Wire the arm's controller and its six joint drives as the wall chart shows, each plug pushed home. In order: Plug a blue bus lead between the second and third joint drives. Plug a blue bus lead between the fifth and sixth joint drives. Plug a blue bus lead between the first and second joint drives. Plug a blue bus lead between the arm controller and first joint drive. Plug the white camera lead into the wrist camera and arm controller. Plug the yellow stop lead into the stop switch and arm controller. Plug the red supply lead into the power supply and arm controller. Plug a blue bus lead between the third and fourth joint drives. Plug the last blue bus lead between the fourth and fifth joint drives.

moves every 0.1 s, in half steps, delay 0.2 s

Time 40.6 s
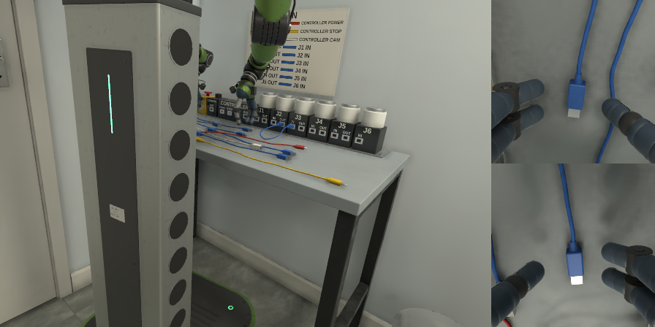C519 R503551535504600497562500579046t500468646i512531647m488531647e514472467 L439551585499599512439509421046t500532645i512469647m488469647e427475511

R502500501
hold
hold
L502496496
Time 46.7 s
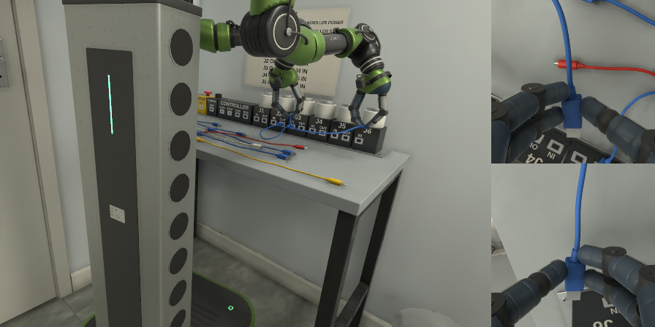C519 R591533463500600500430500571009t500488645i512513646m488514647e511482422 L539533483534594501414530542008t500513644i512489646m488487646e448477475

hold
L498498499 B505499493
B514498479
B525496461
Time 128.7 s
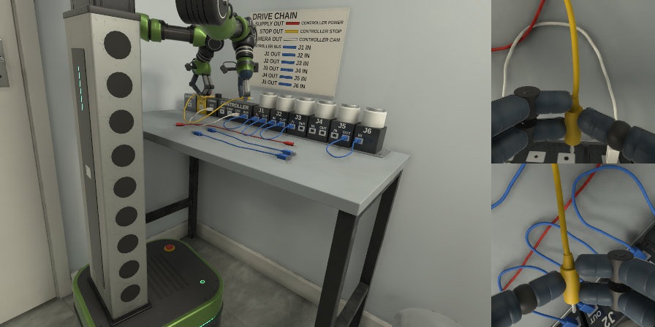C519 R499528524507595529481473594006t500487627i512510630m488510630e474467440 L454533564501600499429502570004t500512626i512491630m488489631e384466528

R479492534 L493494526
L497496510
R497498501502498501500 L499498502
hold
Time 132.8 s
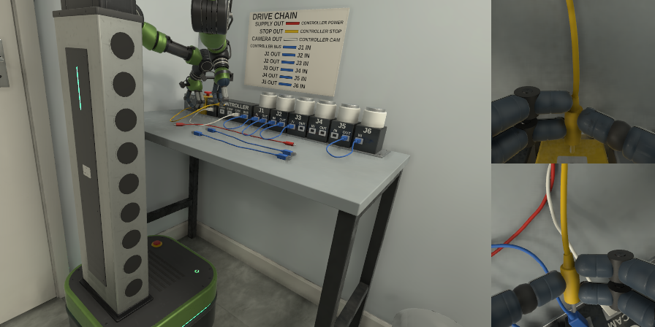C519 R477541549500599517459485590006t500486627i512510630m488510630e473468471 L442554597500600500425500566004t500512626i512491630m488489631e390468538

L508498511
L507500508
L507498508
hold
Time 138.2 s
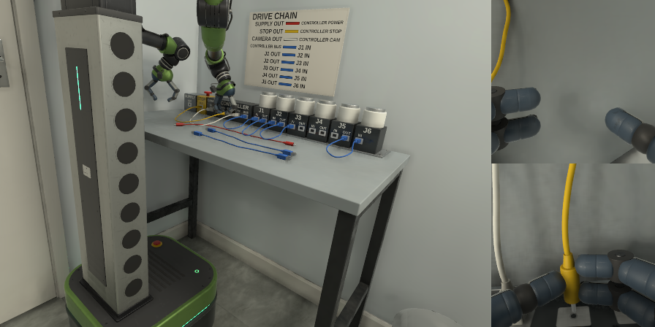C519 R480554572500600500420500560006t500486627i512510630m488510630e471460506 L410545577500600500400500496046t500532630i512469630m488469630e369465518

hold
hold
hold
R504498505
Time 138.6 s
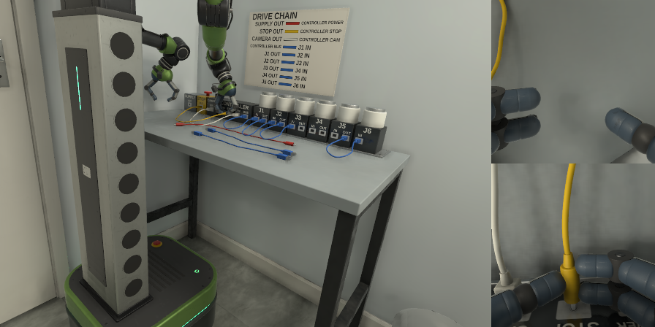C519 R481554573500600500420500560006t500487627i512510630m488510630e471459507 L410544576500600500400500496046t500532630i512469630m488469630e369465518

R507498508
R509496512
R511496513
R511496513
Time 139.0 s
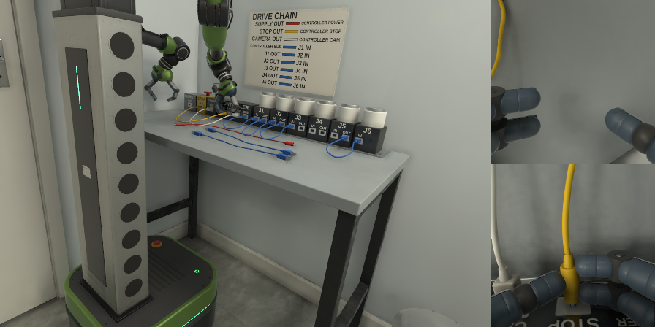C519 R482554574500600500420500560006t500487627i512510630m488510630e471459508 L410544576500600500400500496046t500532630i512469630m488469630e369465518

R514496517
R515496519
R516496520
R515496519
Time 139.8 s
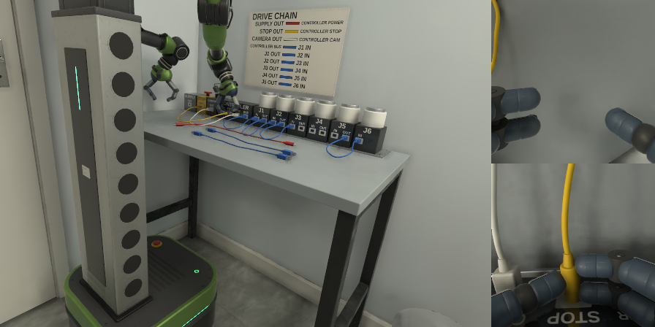C519 R483553575501600500419501558006t500487627i512510630m488510630e471458509 L409544576500600500400500496046t500532630i512469630m488469630e369465518

R500498500
R500498500
hold
hold
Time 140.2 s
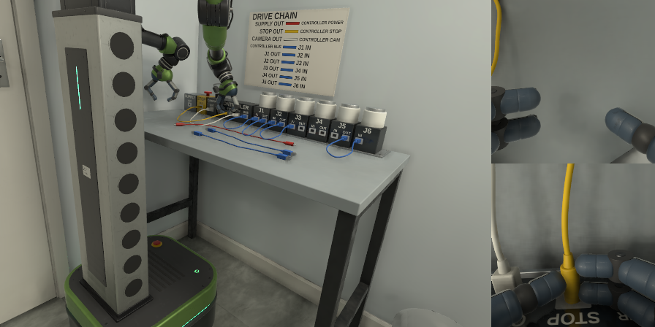C519 R483554575501600501419500559006t500487627i512510630m488510630e471459508 L410544577500600500400500496046t500532630i512469630m488469630e369465518

hold
R501494503t500506497i500495498m500495498 L502500496500498500500
R498488504t500500499i500499500m500499500 L503500495500496500500
R496478503t500498500i500501500m500501500 L505500491500494500500
R495466502499504502500t500497500i500503500m500503500 L507498488500492500500
R490462493499508502500t500497500i500504499m500504499 L512500477500486500500
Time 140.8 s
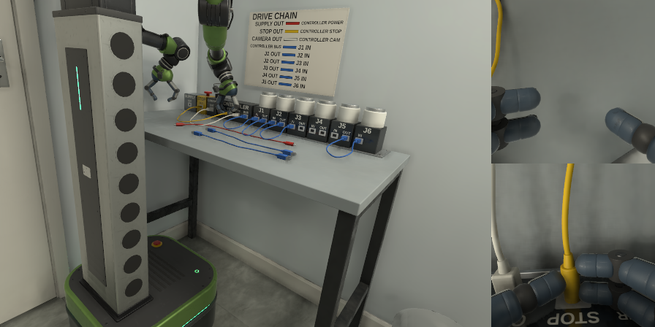C519 R482553575501600500420500559008t500485628i512511631m488510631e471459507 L410545576500600500400500495046t500532630i512469630m488469630e369465518

R490466481499516502500t500492501i500510500m500512500 L520500467501476498500
R497472460499524502500t500484502i500518500m500522499 L530502453504464493500
R512478440500532500500t500487501m500517500 L538502441507456488500
R539484414500540500500t500491501 L538502438506456485500
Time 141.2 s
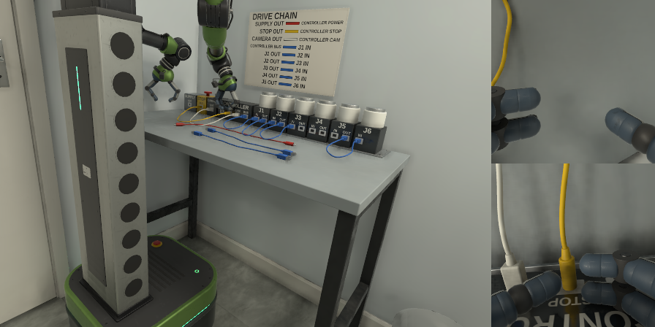C519 R481547574500600500423500564020t500480628i512517630m488517630e471461503 L413545573500600501401500485046t500532630i512469630m488469630e368465519

R566492395500546500500i500505500 L535502444502460488500
R582496381499548502500 L530502448500462491500
R589498377497548501500t500499500 L532502454497464494500
R590500378498548499500 L531502455496466495500
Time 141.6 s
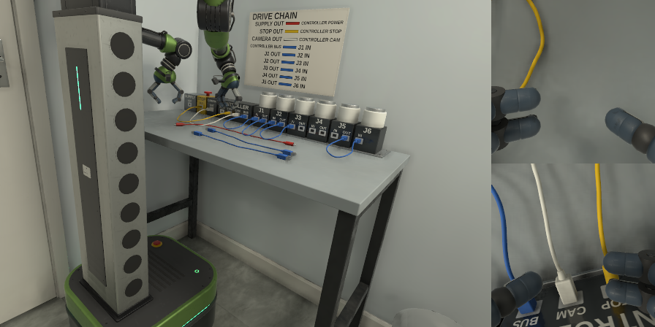C519 R488545559500600500440500580045t500469629i512530630m488531630e474466488 L419545563507600505408508461046t500532630i512469630m488469630e364464519

R590500378498548499500 L530504457495466497500
R590500378498548499500 L528504456494466499500
R589498377498548499500 L528502456493466501500
R589500377498548499500 L529502454493466505500
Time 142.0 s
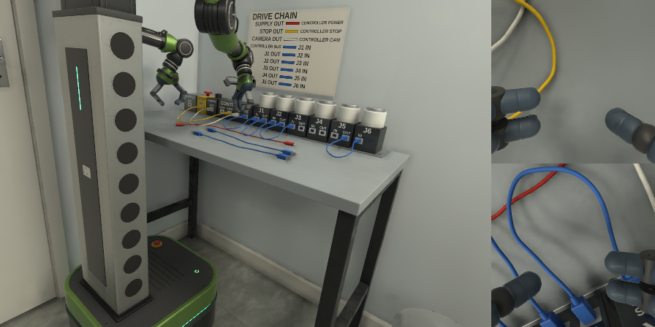C519 R504545539499600500465500594046t500468629i512530630m488531630e475468473 L424546556508600505418509443046t500532630i512469630m488469630e363464522

R589500377499546497500 L531502455492468507500
R590500378499546497500 L531502455493468510500
R590500378498546499500 L530504457493466510500
R589500380498548499500 L530504457494466506500
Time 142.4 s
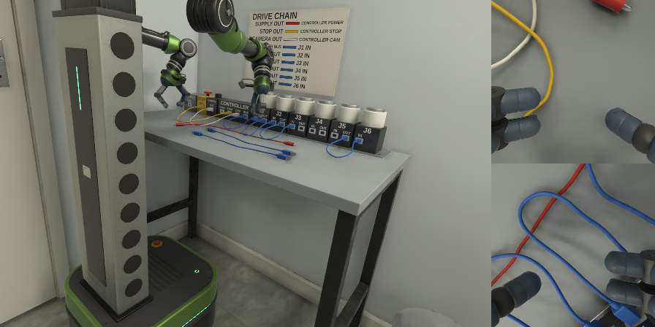C519 R519545518499600500492500600046t500468629i512530630m488531630e472468465 L429547549504600502431504428046t500532630i512469630m488469630e365465525

R586506383496546498500 L531508455496464503500
R570524404496538498500 L538522446498458499500
R551544430496528498500 L541534436498452499500
R528554461 L538540438498454499500
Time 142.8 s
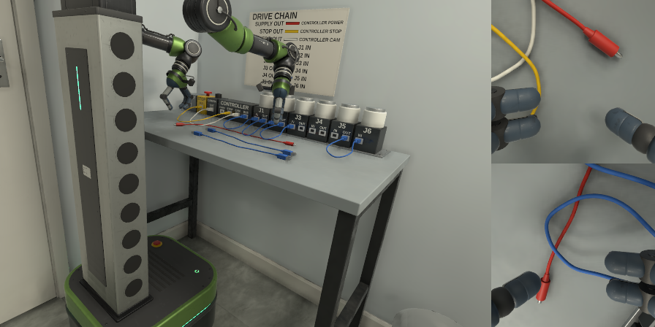C519 R534545498498600500519500598046t500468629i512530630m488531630e472468466 L435548541500600500447500415046t500532630i512469630m488469630e367466528

R514550483 L531536451498462499500
R503532495 L519524469498476499500
hold
hold
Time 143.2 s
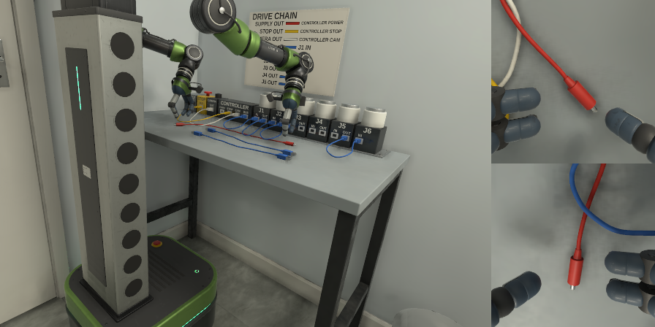C519 R539554492499600499528501596046t500468629i512530630m488531630e475468468 L441554532499600500470500405046t500532630i512469630m488469630e369467531

L498500499
hold
hold
R498472504501504498500 L497494505500488500500
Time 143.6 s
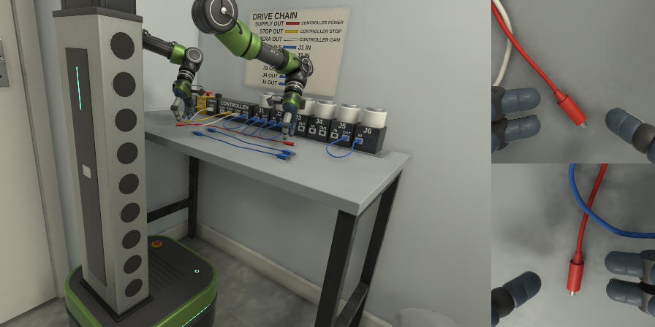C519 R539555492499600499528501596046t500468629i512530630m488531630e475468468 L442555531500600499473499404046t500532630i512469630m488469630e369467531

R497446510501508498500 L493486512500474500500
R498438517501514498500 L490478519501458498500
R496450520503516499500 L487472525501448498500
R496470520505518496500 L486470526501444498500
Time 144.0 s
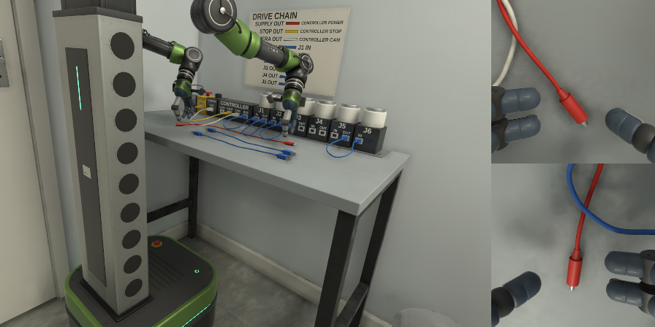C519 R539550493500600499531501595046t500468629i512530630m488531630e474468467 L442554532499600499481499402046t500532630i512469630m488469630e367466530

R496484520506518494500 L486468526501442498500
R496492520506518492500 L486470526500442500500
R497496519506516492500 L486470526500442500500
R498496517506514492500 L488474523500450500500
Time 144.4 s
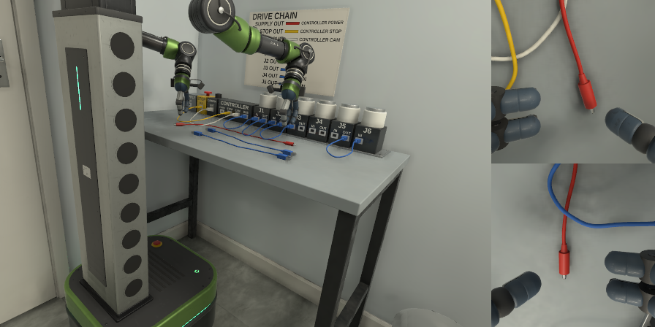C519 R539545496503600502541498591046t500468629i512530630m488531630e473468467 L440549536500600499514499401046t500532630i512469630m488469630e360464524

R497496514506512494500 L489480517501462498500
L494488511503478499500
R498498504
R499500502500502500500
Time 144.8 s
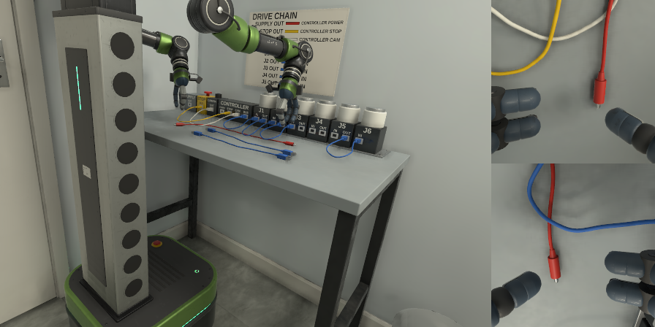C519 R539544499507600505548493588046t500468629i512530630m488531630e473468467 L438545540501600499541499409046t500532630i512469630m488469630e357462520

R500500500
hold
hold
B498497500
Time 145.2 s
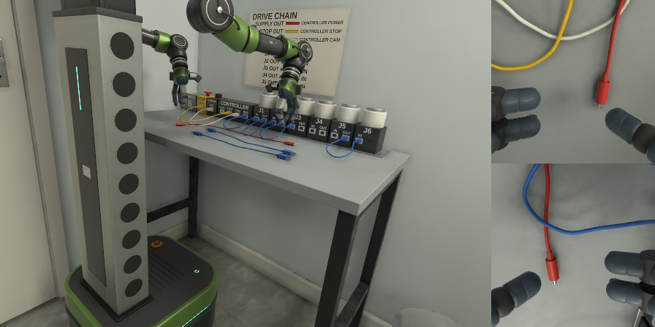C519 R539544500507600505549492587046t500468629i512530630m488531630e473468467 L438544541500600500543500410046t500532630i512469630m488469630e356462520

B492488500
B487480500
B486479500
B492488500
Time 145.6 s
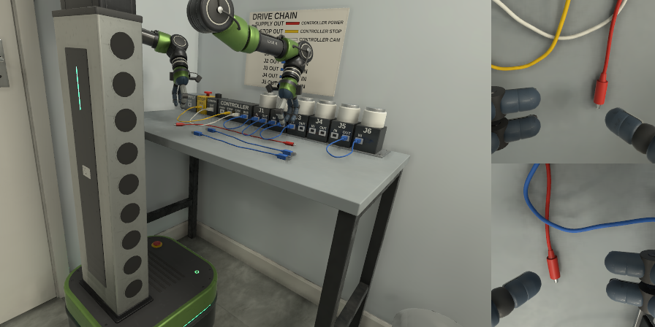C519 R539544498507600504549493587046t500468629i512531630m488531630e474468462 L438545538501600500543499410046t500532630i512469630m488469630e358462515

hold
hold
hold
L496502507
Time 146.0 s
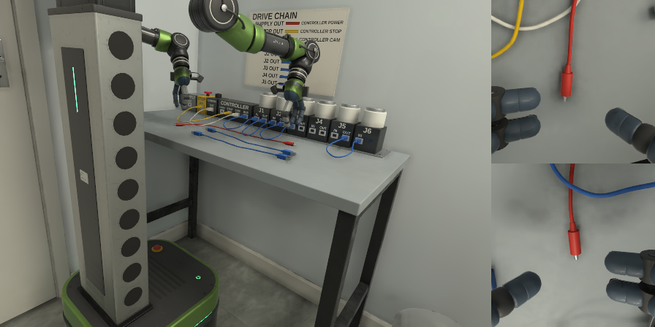C519 R542544489507600505549492587046t500468629i512530630m488531630e476468458 L441544530500600501543501410046t500532630i512469630m488469630e359462511

hold
hold
hold
hold
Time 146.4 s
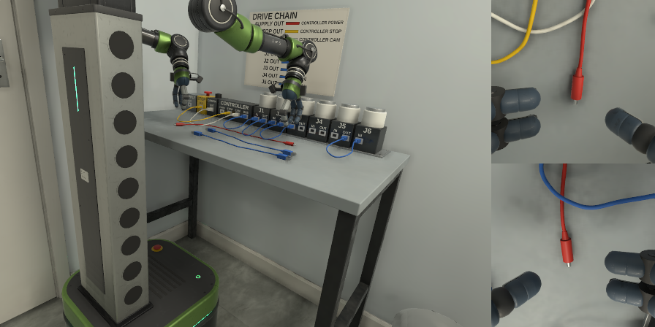C519 R541544492507600504549493587046t500468629i512530630m488531630e475468458 L440544533501600500543500410046t500532630i512469630m488469630e359462512

hold
hold
hold
hold
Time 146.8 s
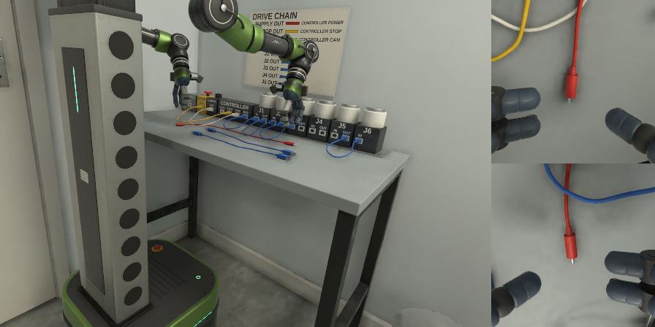C519 R541544491507600505549492587046t500468629i512530630m488531630e476468458 L441544532500600500543500410046t500532630i512469630m488469630e359462512

R499524497498500504500t500507500i500493500m500493500 L499524497t500492500i500507500m500507500
R501548498495500509500t500502500i500499500m500499500 L499548497t500498500i500501500m500501500
R500568500494500511500t500507498i500495499m500496499 L499568497t500493498i500505499m500505499
R501570503492500511500t500505500i500495500m500495500 L500572500t500495500i500505500m500505500
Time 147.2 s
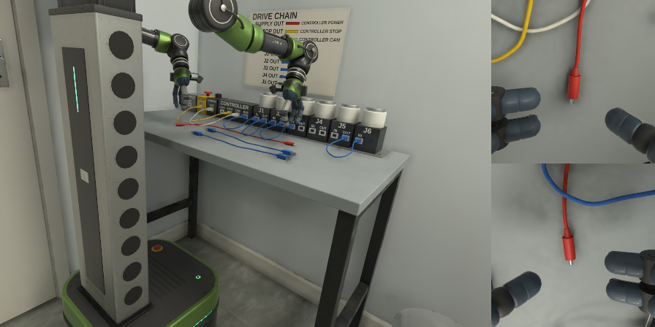C519 R541546492506600504549494587041t500471629i512528630m488529630e477468460 L440546532501600500543500410040t500529630i512471630m488472631e360463512

R499564502i500495500m500496500 L498564499i500505500m500505500
R499550502t500504501i500496501m500496501 L498550499500500500500t500496501i500504501m500504501
R498534499i500496501m500496501 L498534499t500497500i500505500m500504500
R498522499t500501499i500499500m500499500 L496522498t500494497i500504498m500504498
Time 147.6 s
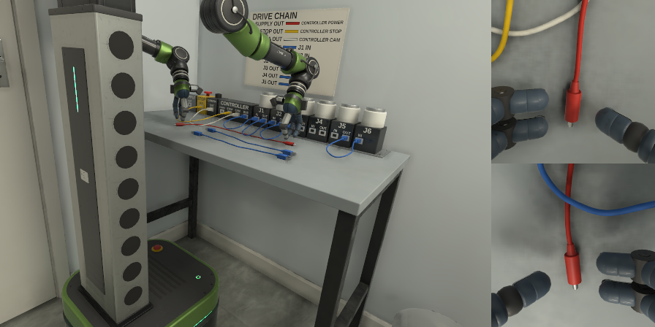C519 R542558492500600500549500587031t500476629i512523630m488525630e484468464 L441558532500600500543500410030t500523629i512476630m488476630e364464514

Rt500508497i500494498m500495498 L498512499t500499500i500503500m500503500
R498504499t500501500i500499500m500498500 Lt500496498i500503499m500503499
Rt500503499i500497499m500497499 Lt500502501i500500501m500500501
Rt500497502i500501501m500500501 Lt500502502
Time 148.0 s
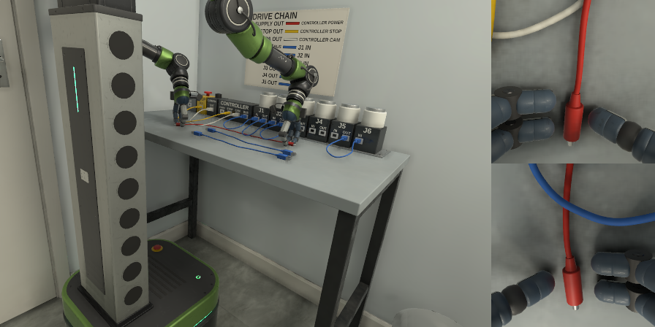C519 R541562492500600500549500587022t500481628i512520630m488521630e486467465 L440562532500600500543500410022t500519628i512480630m488480630e365464515

Rt500497502 Lt500503502
Rm500500501 Lt500503502
R498502499t500503501i500495500m500496500 L497502496t500497501i500505500m500505500
R496506498i500495500m500495500 L497506496
Rt500504501i500495500m500495500 L497508496t500496501
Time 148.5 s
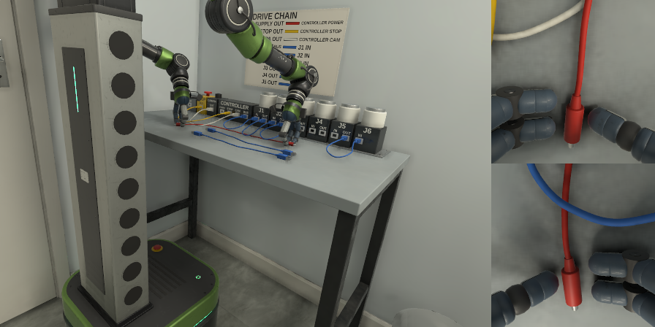C519 R541562492500600500549500587022t500481628i512519631m488520631e486467465 L441562532500600500543500410022t500519629i512480630m488480630e365464515

R498506499t500504501i500495500m500495500 Lt500496501i500505500m500505500
Ri500495500m500495500 Lt500496501i500505500m500505500
Rt500503501i500495500m500495500 Lt500497501m500505500
Rt500498501i500498500m500495500 Lt500502501i500505500m500500501
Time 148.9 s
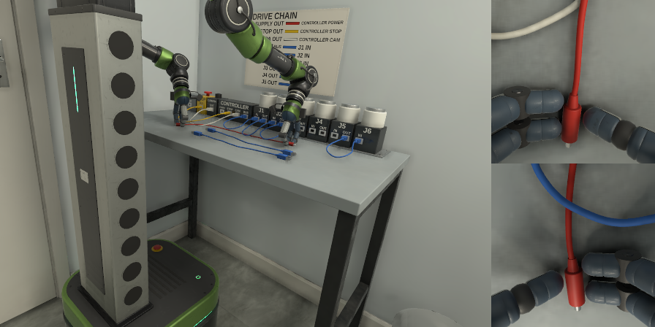C519 R541562491500600500549500587011t500486628i512513630m488514630e485467465 L441562532501600500543500410011t500514628i512486630m488486630e365464515

Rt500503498i500497498m500497498 Lt500499500i500501499m500502499
Rt500509495i500494496m500494496 Lt500493496i500505497m500505497
Rt500514491i500491494m500492494 Lt500488493i500508495m500509495
Rt500512493i500491495 Lt500487493i500509495m500510495
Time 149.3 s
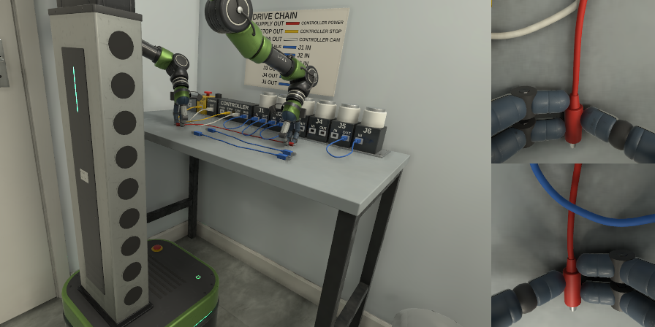C519 R541562492500600500549500587008t500486628i512511630m488511630e486467465 L441562532501600500543500410008t500514628i512489630m488488630e365464515

Rm500491495 Li500509495m500510495
Rt500511494m500491496
hold
hold
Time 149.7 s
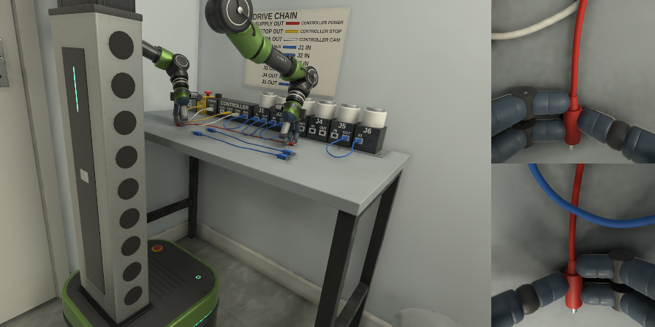C519 R541562492500600500549500587005t500489626i512510629m488511629e486467465 L441562532500600500543500410005t500511627i512489629m488489629e365464515

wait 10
R497470501 L498470499
R491438495 L499438497
R471418469501500498500 L501418498
R444422440502500496500 L498422499500504500500
R426434444506494494500 L492436511500520500500
